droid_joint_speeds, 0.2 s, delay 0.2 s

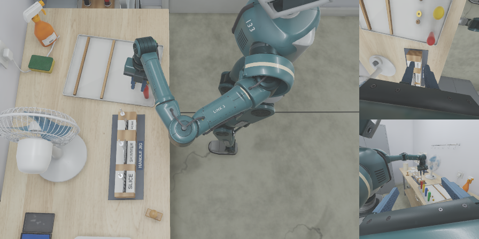R joints -6 45 53 127 -41 86 -49, 275 -286 1283, 28 96 -7, 93 -25 27, 110. L joints 89 46 -85 106 -104 104 -33, 473 244 1090, 14 26 -95, -99 3 -13, 25. Torso joints 490. Base. Camera 267 732 2235, 3 -32 -95, -99 -17 3

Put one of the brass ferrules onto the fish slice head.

[0.03, 0.06, 0.01, -0.01, 0.03, -0.03, 0.04, 0.00, 0.03, -0.71, -0.05, -0.76, 0.28, 0.00, 0.65, 0.77, -0.021, 0.000, 0.000, 0.00]
